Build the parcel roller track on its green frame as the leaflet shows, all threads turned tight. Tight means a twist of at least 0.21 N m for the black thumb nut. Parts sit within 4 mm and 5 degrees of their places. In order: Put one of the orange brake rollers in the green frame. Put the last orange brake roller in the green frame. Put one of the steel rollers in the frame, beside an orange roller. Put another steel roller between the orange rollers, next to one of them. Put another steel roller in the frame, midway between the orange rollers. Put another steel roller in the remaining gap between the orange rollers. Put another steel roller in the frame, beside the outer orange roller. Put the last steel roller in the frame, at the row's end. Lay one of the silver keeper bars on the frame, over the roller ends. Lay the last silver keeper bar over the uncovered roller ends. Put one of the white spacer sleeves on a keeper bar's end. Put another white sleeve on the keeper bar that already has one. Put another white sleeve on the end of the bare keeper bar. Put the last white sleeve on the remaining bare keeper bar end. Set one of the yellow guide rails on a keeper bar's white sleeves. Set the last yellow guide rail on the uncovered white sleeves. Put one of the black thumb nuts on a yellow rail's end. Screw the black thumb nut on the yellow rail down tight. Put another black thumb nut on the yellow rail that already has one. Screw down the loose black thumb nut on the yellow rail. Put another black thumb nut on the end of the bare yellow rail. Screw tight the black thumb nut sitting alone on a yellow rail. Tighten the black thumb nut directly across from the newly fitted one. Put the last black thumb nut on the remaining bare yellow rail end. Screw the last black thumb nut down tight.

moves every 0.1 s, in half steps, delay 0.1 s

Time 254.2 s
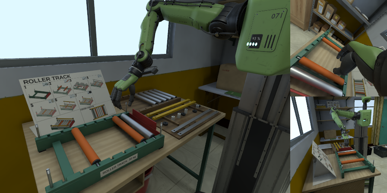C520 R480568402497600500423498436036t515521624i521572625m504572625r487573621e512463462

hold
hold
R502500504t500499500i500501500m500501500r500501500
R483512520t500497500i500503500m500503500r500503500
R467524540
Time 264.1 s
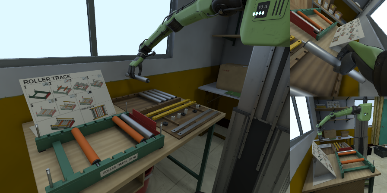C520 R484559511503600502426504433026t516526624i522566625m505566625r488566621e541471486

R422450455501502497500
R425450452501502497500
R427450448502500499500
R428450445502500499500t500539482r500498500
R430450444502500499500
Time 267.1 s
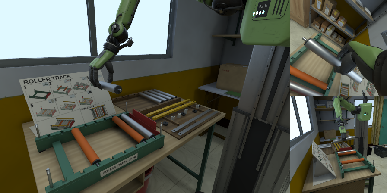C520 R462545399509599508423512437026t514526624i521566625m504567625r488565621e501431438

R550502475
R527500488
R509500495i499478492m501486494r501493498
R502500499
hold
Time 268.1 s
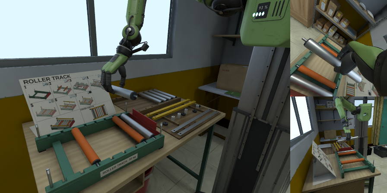C520 R473548394506599511425512435026t514526624i521566625m505567625r488565621e501431435

hold
hold
hold
hold
Rt501538483r500493497
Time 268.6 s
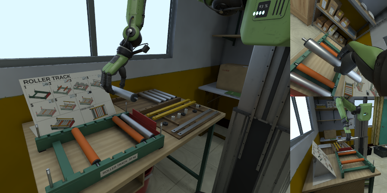C520 R473548394505599513426512434026t514526624i521566625m505567625r488565621e500431432

R501502497501500502500
R503506496504502503500
R504510495505502504500
R502508495505502504500
R502506495
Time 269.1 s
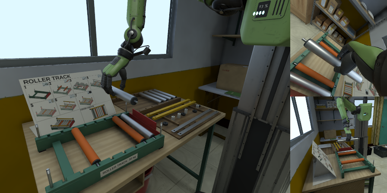C520 R473550394503599516425512436026t514526624i521566625m505566625r488565620e499431429

R501502497501500502500
hold
hold
hold
hold
R500496500497500499500
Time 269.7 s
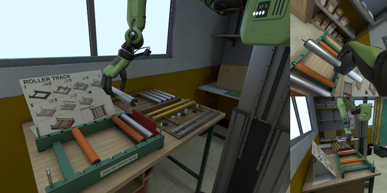C520 R473550394502599517424512436026t514526624i521566625m505566625r488565620e498431427

R500494500
hold
hold
hold
hold
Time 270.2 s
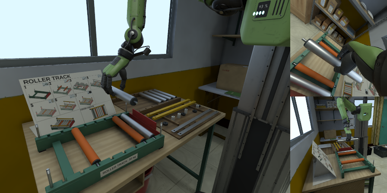C520 R473550394502599516424512436026t514526624i521566625m505566625r488565620e498431428

hold
Rt502539483r501494498
R502498499
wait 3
R502506499e502508504
R502516499e502518504
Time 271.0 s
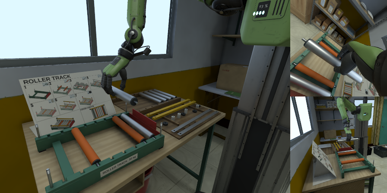C520 R473550394502599516424512436026t515526624i521566625m505566625r488565620e498431429

R500528500e501528502
R499536498e498536496
R501546497e497542490
R501552497e495546487
R499550498e497546490
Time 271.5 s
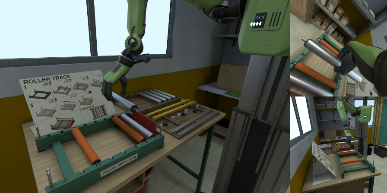C520 R473558394502599516424512436026t515526624i521566625m505566625r488565620e498439428

R499548498e497544495
R502546499e499544498
R502546499e499544498
R502546499e500544500
R501544497e500544500
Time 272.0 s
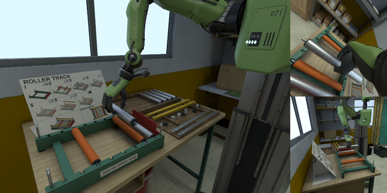C520 R473571394502599517424513436026t515526624i521566625m505566625r488565620e498452427

R501546497e499544498
R500544500e500544500
R500544500e501544502
R502546499e499544498
R501546497e498544496
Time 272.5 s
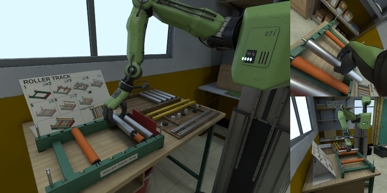C520 R473584394502599517424513436026t515526624i521566625m505566625r488565620e498465427

R501546497t503538483m500486494e499544498
R499542498e501542502
R500536500e504540512
R500524500e505530513
R502512499e502516504
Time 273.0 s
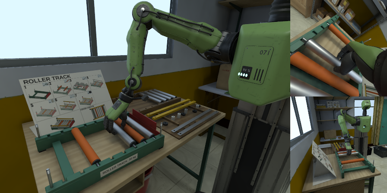C520 R473596394502599516424512436026t515526624i521566625m504566625r488565620e498477428

Re499504498
hold
hold
hold
R500502500t500521494i500489497m500493497r500497499
Rt500499500i500499500m500499500r500499500
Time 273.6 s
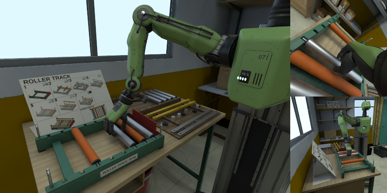C520 R473597394502599516424512436026t515526624i521566625m504566625r488565620e498479429

Rt500499500i500502500m500501500r500502500
R500502500499500498500t500498500i500503500m500503500r500503500
Rt500498500i500504500m500504500r500504500
Rt500496500i500505500m500505500r500506501
Rt500498500i500502500m500503500r500504501
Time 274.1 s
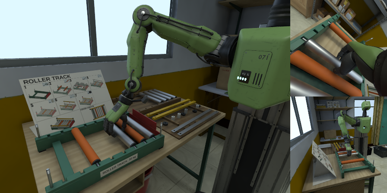C520 R473597394503599516424512436033t515522624i522569625m504569625r488568620e498479428

Rt500499500
Ri499500500r499501500
Rt500501500
hold
Rr500501501
hold
R500496500
R500486500e501488502
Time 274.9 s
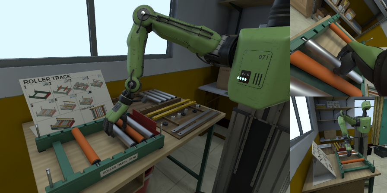C520 R473597394503599516424512436036t515521624i521572625m504572625r487573622e498479428

R500472500e500474500
R500460500e501462502
R502450499e503456510
R503444501e505452513
R501446502e503454510
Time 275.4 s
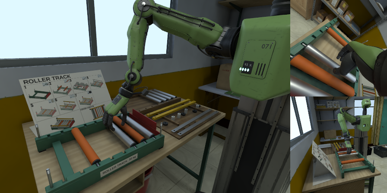C520 R473587393502599515425511435036t515521624i521572625m504572625r487573622e499471429

R501452502e502456504
R500456500e499456498
R500456500e499456498
R500452500e501456502
R500454500e500456500
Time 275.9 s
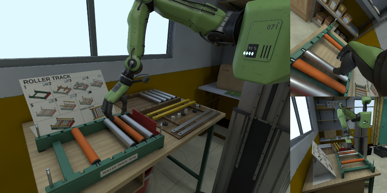C520 R473575394502599515425511435036t515521624i521572625m504572625r487573622e499458430

R503452501e501456502
R502456499e499458498
R500464500e495460487
R500480500e496476488
hold
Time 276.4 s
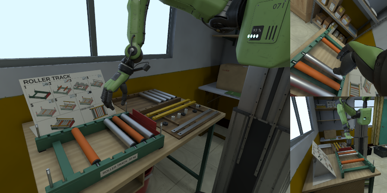C520 R474564394503599515424512436036t515521624i521572625m504572625r487573622e499446429

hold
hold
hold
hold
R480502517t500497500i500504500m500503500r500503500
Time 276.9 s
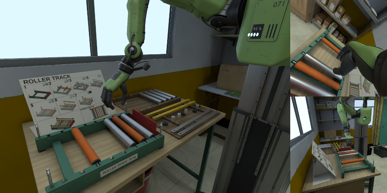C520 R473564394503599516424512436036t515521624i521572625m504572625r487573622e498445429

R458508540
R447510562499500498500
R445510575498500496500
R448508582
R455506585499500498500
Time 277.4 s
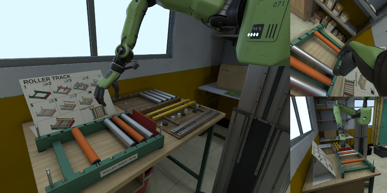C520 R461566408504599514425513435042t515519624i521576625m504575625r487576622e501450441

R461506589497500499500
R468508594
R475510597498498501500
R482510598497498499500
R491508598497500499500
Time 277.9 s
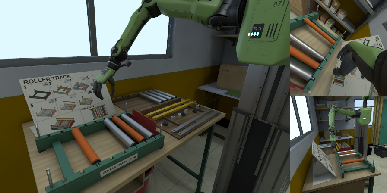C520 R452568434505599512425512434042t515519624i521576625m504575625r487576622e508458457

R500508598
R506508596498500501500
R513508597
R519510596497500499500
R528510596
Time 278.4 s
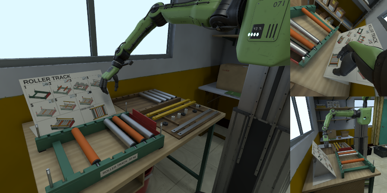C520 R454570460505599509426510434042t515519624i521576625m504575625r487576622e517467470

R534510593498500501500
R539510590498500501500
R544510587
R550510586498500501500
R557510581
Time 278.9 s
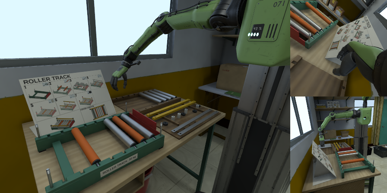C520 R464573485504600507426508434042t515519624i521576625m504575625r487576622e527475479

R560510579498500501500
R564510574
R569510570497500499500
R572508568497500499500
R575508564498500501500
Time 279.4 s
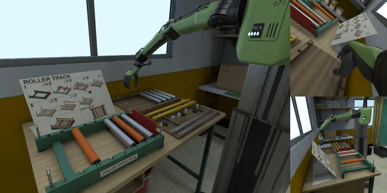C520 R481576506503600504426505433042t515519624i521576625m504575625r487576622e538483485

R578508558496500502500
R583508553
R585508550498500501500
R584506544498500501500
R572504534
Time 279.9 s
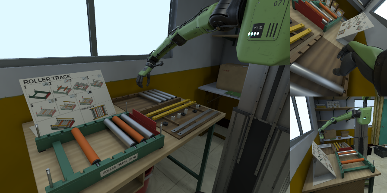C520 R503578522501600502425502433042t515519624i521576625m504575625r487576622e550491488

R558502524
R533502512499500498500
hold
R500500500500500500500
hold
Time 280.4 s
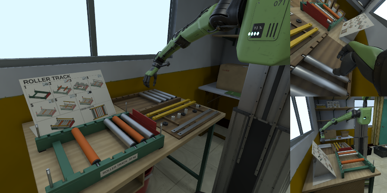C520 R514578526501600501426502433042t515519624i521576625m504575625r487576622e556494489

hold
R500508500e498510501
R500522500e498526501
R500536500e500538500
R498548501e502542499
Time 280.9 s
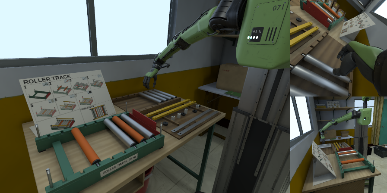C520 R514582526501600501426502433042t515519624i521576625m504575625r487576622e556497489

R500554500e503546501
R500550500e502546499
R500546500e500544500
R498542501e500544500
R498544501e500544500
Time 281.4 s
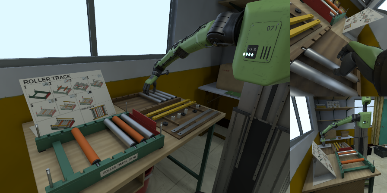C520 R514595526501600502425502433042t515519624i521576625m504575625r487576622e556509489

R498542501e500544500
R501534502e497542499
R501518502e497526499
hold
hold
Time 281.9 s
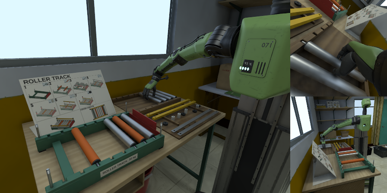C520 R513604526501600501426502433042t515519624i521576625m504575625r487576622e556520489

R501500497
hold
hold
Rt500506500i500496500m500495500r500494500
hold
Rt500505500i500496500m500495500r500494500
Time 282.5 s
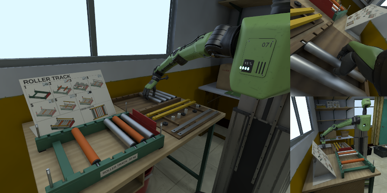C520 R513604526501600501426502433037t515522624i521574625m504572625r487573622e556520489

Rt500504500i500496500m500495500r500494500
Rt500499500i500496500m500495500r500494500
Ri500496500m500499500r500499500
Ri500496501m500501500
Ri500496500
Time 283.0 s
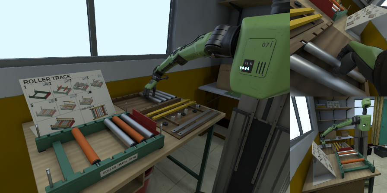C520 R513604526501600501426502433031t515522625i521568625m504568626r487567622e556520489

Rt500507499i500497499m500497499r500498499
Rt502523494i500488496m500492498r500496499
Rt504537486i500480493m501488496r501494498
Rt504540482i499478491m501488495r501493498
Rt504540482i499476491m501487495
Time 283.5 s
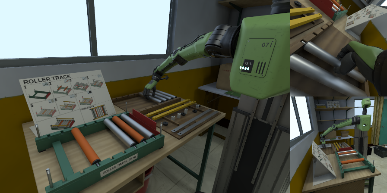C520 R513604526501600501426502433026t515525624i521566625m504566625r488567622e556520489

hold
Rt504539483
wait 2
R500496500
R500486500e500488500
R500472500e500474500
R501458497e500462500
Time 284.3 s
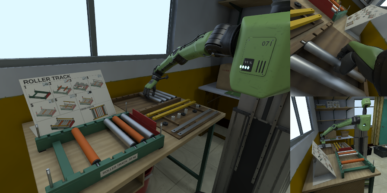C520 R513602526501600501426502433026t516526624i522566625m505567625r488567622e556519489

R501446497e497456499
R501440497e496452500
R501444497e497454499
R501450497e498456501
R501450497e498456501
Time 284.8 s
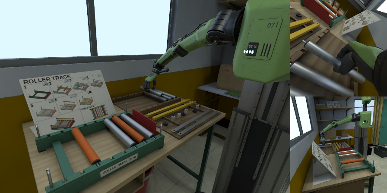C520 R513588526501600500426501433025t517526624i522566625m505566625r488566622e555507489

R501452497e500456500
R503450496e500456500
R503452496e500456500
R501452497e500456500
R501454497e500456500
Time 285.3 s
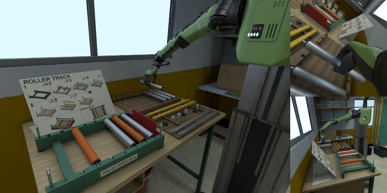C520 R513576526501600500426501433025t517526624i522566625m505566625r488566622e555494489

R503462496e503458501
R503474496e503468501
Re500486500
R500496500
hold
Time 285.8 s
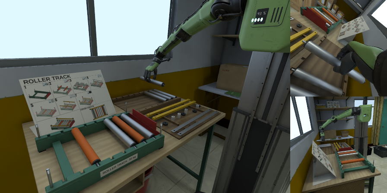C520 R514569526501600501426502433025t517526624i522566625m505566625r488566622e556485489

hold
hold
B499500502
B495500511
B488500525
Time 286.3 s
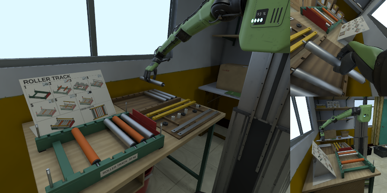C520 R513569526501600501426502433025t517526624i522566625m505566625r488566622e556485489

R499496498 B483500533
B485500529
B493500515
R500498500
R497498499
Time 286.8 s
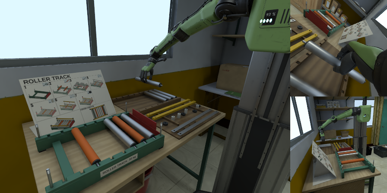C520 R506569520501600501432501427025t517526624i522566625m505566625r488566622e552485487

hold
Rt502540483m500487495
hold
hold
hold
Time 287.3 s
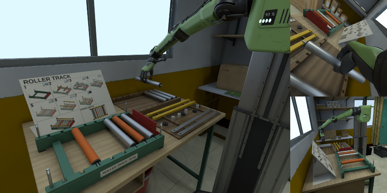C520 R506569520501600501432502427025t517526624i522566625m505566625r488566622e552485487

hold
R477482494
R450466488501500497500
R430458478
R420458472503502496500
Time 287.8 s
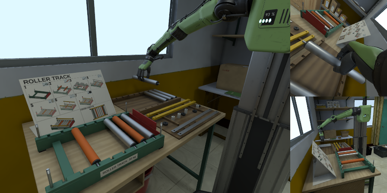C520 R499565518502600501432503427025t517526624i522566625m505566625r488566622e549483486

R417456467
R417454463502502499500
R419452459502502499500t501540482
R423452457502502499500
R425454454502502499500
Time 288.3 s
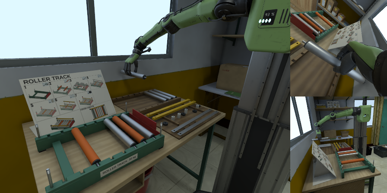C520 R477553509505600503431505428025t516526624i522566625m505566625r488566622e536475482

R424454450502502499500
R424452447504502498500
R426454446502502499500
R429454443503502501500t496540482i498475490r500499500
R434454440503502501500t496539482r500498500
